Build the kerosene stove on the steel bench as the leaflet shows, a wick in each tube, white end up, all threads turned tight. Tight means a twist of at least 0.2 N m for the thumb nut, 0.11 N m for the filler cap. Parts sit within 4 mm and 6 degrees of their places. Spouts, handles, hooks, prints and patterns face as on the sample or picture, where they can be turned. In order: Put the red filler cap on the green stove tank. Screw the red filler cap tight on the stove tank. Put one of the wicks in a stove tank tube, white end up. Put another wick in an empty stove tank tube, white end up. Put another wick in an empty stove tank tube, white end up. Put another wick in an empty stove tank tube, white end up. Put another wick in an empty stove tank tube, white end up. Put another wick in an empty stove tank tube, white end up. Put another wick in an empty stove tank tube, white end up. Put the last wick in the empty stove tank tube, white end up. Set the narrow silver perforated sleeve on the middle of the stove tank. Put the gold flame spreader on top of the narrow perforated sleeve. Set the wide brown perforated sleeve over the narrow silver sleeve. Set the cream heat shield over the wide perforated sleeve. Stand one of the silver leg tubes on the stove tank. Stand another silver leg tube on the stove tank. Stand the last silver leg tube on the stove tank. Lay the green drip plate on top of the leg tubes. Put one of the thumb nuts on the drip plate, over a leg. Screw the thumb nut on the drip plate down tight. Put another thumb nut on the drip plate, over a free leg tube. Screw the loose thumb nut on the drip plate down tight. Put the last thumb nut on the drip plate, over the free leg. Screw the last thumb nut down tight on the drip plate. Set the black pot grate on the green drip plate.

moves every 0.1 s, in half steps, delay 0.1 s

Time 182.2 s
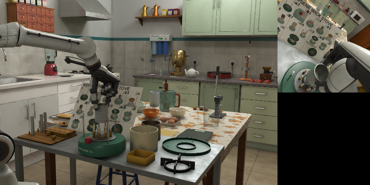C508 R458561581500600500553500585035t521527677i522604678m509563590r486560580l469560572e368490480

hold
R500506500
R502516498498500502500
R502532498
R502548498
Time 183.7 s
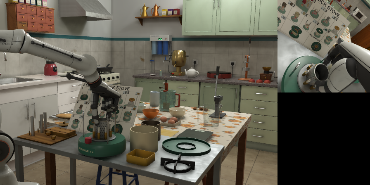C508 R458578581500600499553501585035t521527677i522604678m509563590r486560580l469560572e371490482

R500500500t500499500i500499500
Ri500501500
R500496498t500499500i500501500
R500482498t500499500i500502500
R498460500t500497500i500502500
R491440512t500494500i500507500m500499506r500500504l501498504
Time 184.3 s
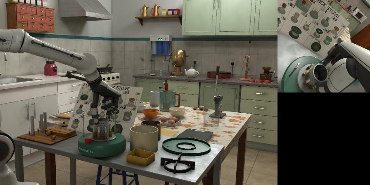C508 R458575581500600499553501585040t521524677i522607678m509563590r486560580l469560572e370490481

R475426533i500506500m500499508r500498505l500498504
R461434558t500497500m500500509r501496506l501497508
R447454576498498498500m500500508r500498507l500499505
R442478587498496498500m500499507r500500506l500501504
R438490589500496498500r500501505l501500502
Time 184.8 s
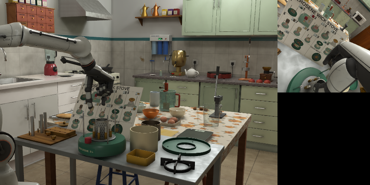C508 R449561594501600498552502585047t521519677i522613678m509562602r486557589l469557580e372490482

R438496589500496498500r500500503l501500502
R436498591502496498500m500500501r500500503
R438500589502496498500l500499502
R438498589502494498500
R438498591502494498500
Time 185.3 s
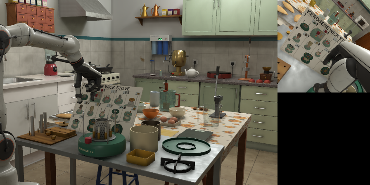C508 R432560619504600496549501587047t521519677i522613678m509561605r486557594l469556583e378490492

R438498589500496498500l501499501
R438500589500496498500
R438498589502496498500
R440498589502496498500
R440498589502496498500
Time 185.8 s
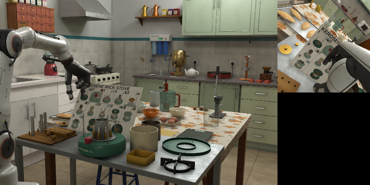C508 R413560646507600495546501589047t521519677i522613678m509561605r486557594l470555585e381494514

R440498589502496498500
R438496587502496498500
R438498587502496498500
R440504587502494498500
R444518585502494498500
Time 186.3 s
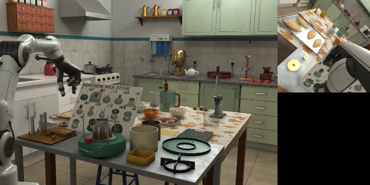C508 R396560670510599495542501591047t521519677i522613678m509561605r486557594l470555585e377506538

R447536578502496498500
R457562564
R470584545502498500500
R483598527
R494602510
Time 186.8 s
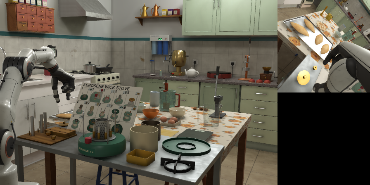C508 R386576685511599494540501591047t521519677i522613678m509561605r486557594l470555585e374518552

R500592502
R502570498
R502540496
R502514496
hold
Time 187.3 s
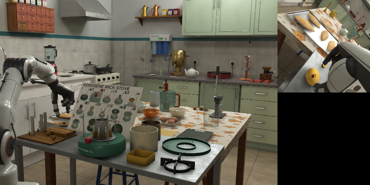C508 R385595686511599495540500591047t521519677i522613678m509561605r486557594l470555585e373520553

hold
R502498498
hold
R504496498
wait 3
R502508498t500506500i500494500
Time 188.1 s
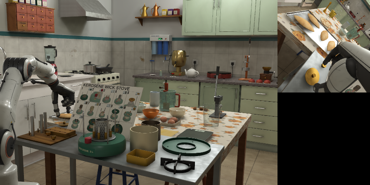C508 R386595686511599495540500591047t521519677i522613678m509561605r486557594l470555585e374519553

R504516498t500512500i500489500
R504522498t500512500i500488500
R504520498t500511500i500488500
R504520498t500510500i500488500
R504520500t500511500i500487500
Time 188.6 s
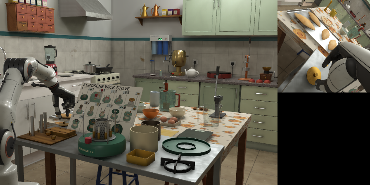C508 R387600686511599495540500592022t521535677i522596678m509561605r486557594l470555585e374520553

R504522500t500511500i500494500
R504524498t500505500i500495500
R502526498t500500499
R502526498t500503499i500494499m500500499r500500499l500500499
R500516498t500502500i500500499m499500500r499500500l500501500
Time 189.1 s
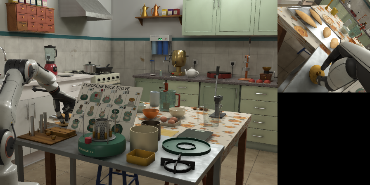C508 R387607686511599495540500592009t521544676i522587678m509561605r486557594l470555585e374521554

Ri500501500r499500500
Rr500500501l500500501
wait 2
Rr500500499
Rt500506500i500495500
hold
Rt500506500i501494500
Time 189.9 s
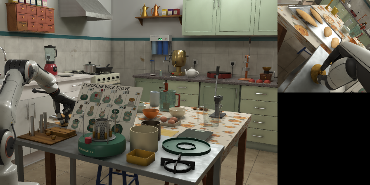C508 R387608686511599495540500592001t521550677i522583678m508561605r486557594l469555585e374521555

Rt500501500i500499500
Rt500505498i501495498m500500499r500500499l501500499
Rt501510496i502490496m501500496r500500496l501501496
Rt501513496i502487496m501500495r500500496
Ri501489496m500500495r500500496l501501496
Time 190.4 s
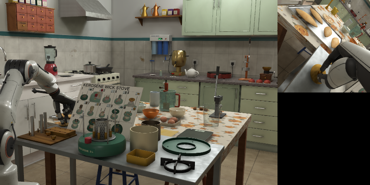C508 R387608686511599495540500591000t522551676i523581678m509562603r486557591l470556582e374521555

Rm500500495r500500496l501501496
Rm500500496r500500496
Rm500500496r500501496l500501497
Rm500500496r500501496l500501497
hold
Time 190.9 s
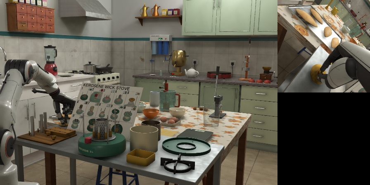C508 R387608686511599495540500592000t521551676i523581678m509562595r486558584l470558576e374521555

R502490498m500500496r500501496l500501497
R502476498
R502450498m500501496r499502498l500501498
R500424498
R500404498m500501498r499502499
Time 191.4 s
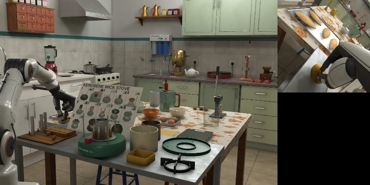C508 R387598686511599496540500591000t521551676i523581678m509563590r486560580l469559573e374520553

R500396498
R504394492
R509392486
R521402469
R534416450
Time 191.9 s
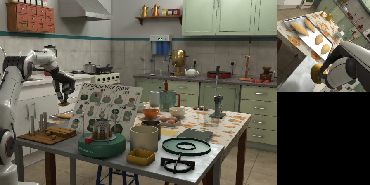C508 R388573684511599496540499592000t521551676i523581678m509564589r485560580l469559573e374517551

R545436432
R551460420498502500500
R556480413
R558492411
R560498409
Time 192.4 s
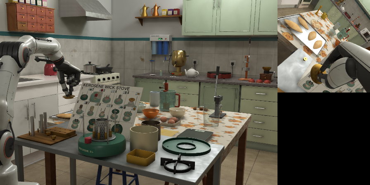C508 R401561665511599496541499591000t521551676i523581678m509564589r485560580l469559573e378503534

R560498409
R558498409498502500500
R558500409
R558500409
R558498411498502498500
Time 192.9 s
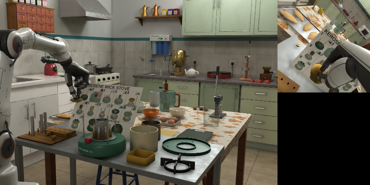C508 R417561641511599496542500591000t521551676i523581678m509564589r485560580l469559573e380493511

R558498411
R558498411
R560498409
R558498409
R558498411498502500500
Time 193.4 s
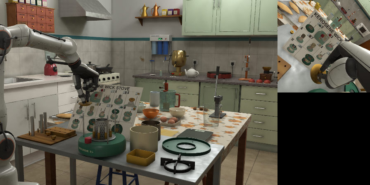C508 R435561615511599496542499591000t521551676i523581678m509564589r485560580l469559573e377490490

R558498411
R558500411
R556500413496502498500
R558504413
R556508415
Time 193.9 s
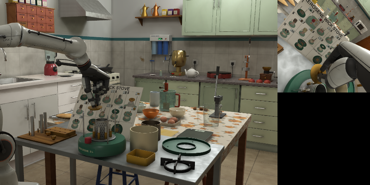C508 R451562591511599495543500590000t521551676i523581678m509564589r485560580l469559573e370490480

R545518432
R526528459
R511526483t502512496r500501499
hold
R500502500
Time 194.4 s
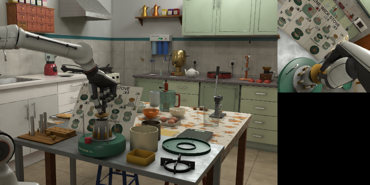C508 R458567581511599495544500590000t522552676i523581678m509564589r486561580l469559573e368491479

hold
hold
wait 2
R498500500
R496500502
hold
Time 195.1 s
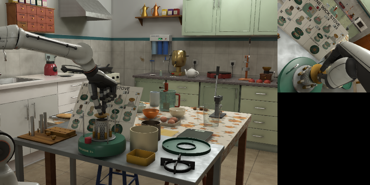C508 R457567581511599494544500590000t522552676i523581678m509564589r486561580l469559573e368491479

R500498500
hold
hold
R502506500496500502500
R504514502492500504500
R504520502
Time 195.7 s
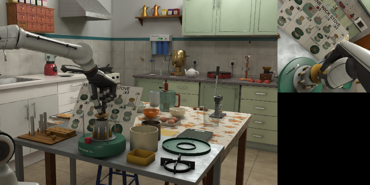C508 R458568581510599492544503590000t522552676i523581678m509564589r486561579l469559573e370490481

R502518500
R500516498500500500500
R500512500
hold
hold
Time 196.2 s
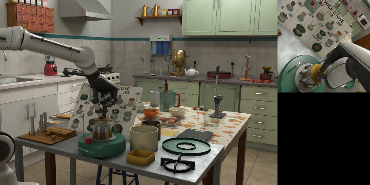C508 R458573581509599490544505590000t522551676i523581678m509564589r486561579l469559573e371490482

hold
R500502498t501506498i501495498
Rt500499500i500499500
Ri500501500
R500496500t500499500i500502500
R500478500t500498500i499503500
R504458504
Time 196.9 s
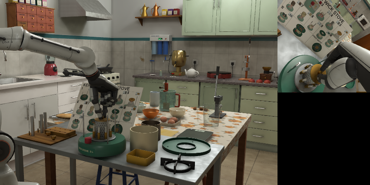C508 R458572581509599491544505590002t522549676i523583678m509564589r486561579l469559573e371490482

R527448519500502500500i500501500m500500503r500499502l500499502
R552450538500506502500t500499500i500501500m500496506r500499505l500500504
R572468553502510504500i500502500m500498510r500498505l500498505
R579486559504516504500m500500506r500498509l501497508
R581500559506518502500m499500504r500498507
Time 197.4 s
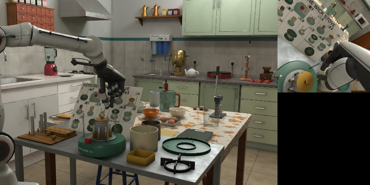C508 R468561588507599491547505588004t522547676i522585678m510560595r486560584l468559576e378490489

R581502559508518502500m499500503r500501505l501498504
R583504558508520502500r500500503l501500502
R583504558508520500500m500500503l501500502
R581504560508518500500m500500503
R581504559508518500500m500500503r500499501
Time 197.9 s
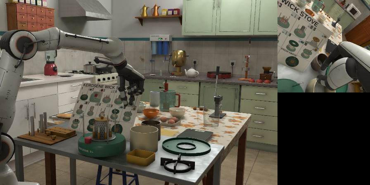C508 R492562607502600495563503578005t522547676i522586678m509561602r486558593l470556584e400497510

R581508559508520500500m500501503r500499501
R579514557506518500500
R572526555506514500500
R562540547506510500500
R539542528
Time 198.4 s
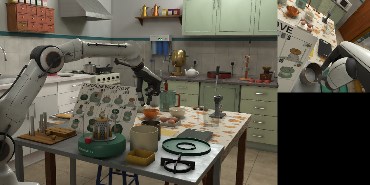C508 R512568622499600499574502567005t522547676i522586678m509562605r486557594l470555584e418511527

R519536511
R504518502
hold
hold
hold
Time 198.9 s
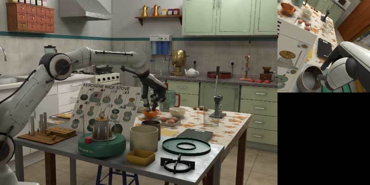C508 R516574625499600500575501567005t522547676i522586678m509562605r486557594l470555584e419513528

hold
hold
R496496498
R496494496
hold
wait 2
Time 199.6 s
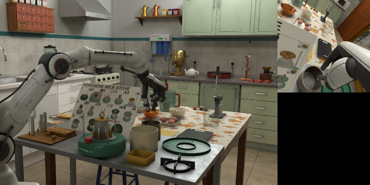C508 R516574625500600500575500567005t522547676i522586678m509562605r486557594l470555584e419513528

hold
Rt499493502i500509503m499500506
Rt499474504i501527505m498505530
Rt500456502i504543502m497535559
Rt501453498i507540498m499567560
Rt501465496i505527497m502577537
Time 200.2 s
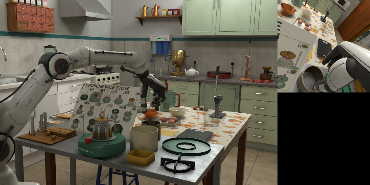C508 R516574625499600500575500567087t521505679i526629681m506596667r486557594l470555584e419513528

Rt500480496i507519496m502544511
Rm502523501
Rt500497499m501509500
hold
R498500498t500503501i500495501m500495500
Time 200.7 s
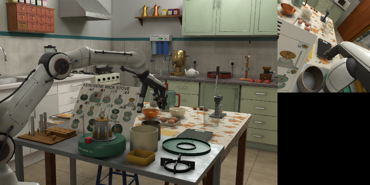C508 R516574625499600500575500567136t521485675i533648677m509648678r486557594l470555584e419513528

R498514498t500509502i500490501m500489500
R500528498t500508501i500494500m500489499
R500536498t500505500i500497499m500496499
R500536498t500503500i500497500m500498500
R500538496t500501500i500498500m500498500
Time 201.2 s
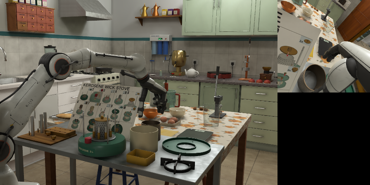C508 R516580625499600500575500567123t521494677i533639678m509637677r486557594l470555584e419513528

R500538496t500505501i500497501m500496501r500500498l500500499
R500538498t500501500i500499500m500499500r499500500l501500500
R500538498t500504500i500497500m500498500r500500499l500500499
R498534498t500500499i501500500m500502500r500500501l500500501
R498526498
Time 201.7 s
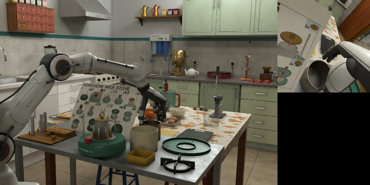C508 R517591625499600500575500567115t522498677i533635678m509634678r486557593l470555584e420514528

R498514498t500498500
hold
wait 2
Rt500503500i500498500m500497500
Rt500504500i500496500m500495500
Rt500504500m500495500
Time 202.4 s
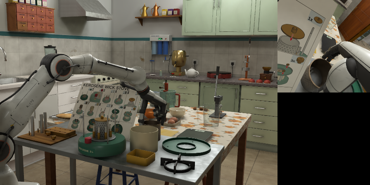C508 R517595625499600500575500567115t522498677i534635678m509634678r486557594l469555585e420514529

Rt500504500i500496500m500495500
Rt500504500i500496500m500495500
Ri500496500m500495500
Rt500503500i500496500m500495500
Rt500503500i500496500m500495500
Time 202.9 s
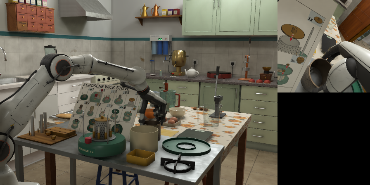C508 R517594625499600500575500567102t522504677i534629678m509627678r486557594l469555585e420514529

Rt500503500i500496500m500495500
Rt500498500i500496500m500501500
Rt500502500i499500500m500499500
Rt500509500i499498500m500496499r500501497l501500497
Rt500516500i499495500m500493499r500500496l501501496
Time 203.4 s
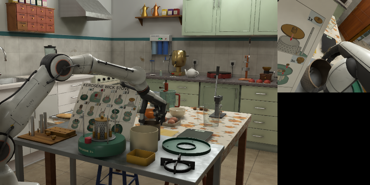C508 R517595625499600500575500567099t522505677i534625678m509624678r486557594l469555585e420514529

Rt500515500i500493500m500492499r500500496
Rt500516500i500492500m500491499r500500496l501501496
Rr500500496
Rm500491499r500501496l501501497
Rr500501496l500501497
